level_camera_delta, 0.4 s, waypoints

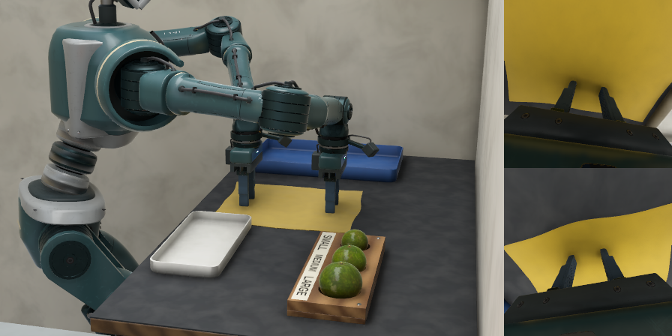R 177 593 1743, 0 100 0, -23 0 -97, 46. L -9 593 1785, 1 100 0, -24 0 -97, 44. Base. Camera 606, 0 28 96, 100 0 0

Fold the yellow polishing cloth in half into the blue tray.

R498503501500500501481 L497502501500500500482 B500500500
